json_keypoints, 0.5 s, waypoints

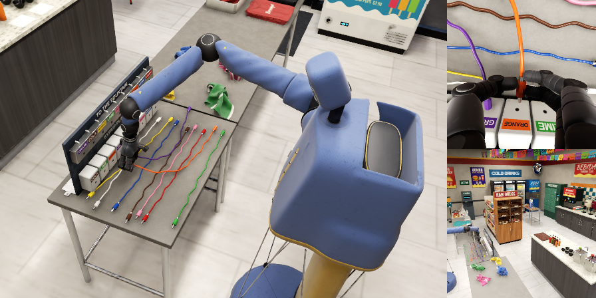R 867 -86 75, 8 0 -100, 0 100 0, 8, tips 0 -17 157, 15 12 159, -15 16 160. Base. Camera 151 1082 1547, 16 -69 -71, -95 -30 8
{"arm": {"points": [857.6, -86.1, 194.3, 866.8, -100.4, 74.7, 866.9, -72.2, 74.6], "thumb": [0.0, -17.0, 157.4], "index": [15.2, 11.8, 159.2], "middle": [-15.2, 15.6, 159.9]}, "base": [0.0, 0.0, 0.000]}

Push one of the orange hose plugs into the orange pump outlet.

{"arm": {"points": [902.0, -89.4, 170.9, 911.7, -100.4, 51.4, 912.1, -80.4, 51.2], "thumb": [0.0, 6.0, 142.3], "index": [15.2, -8.0, 147.7], "middle": [-15.2, -3.7, 148.1]}, "base": [-0.7, 0.5, 0.000]}
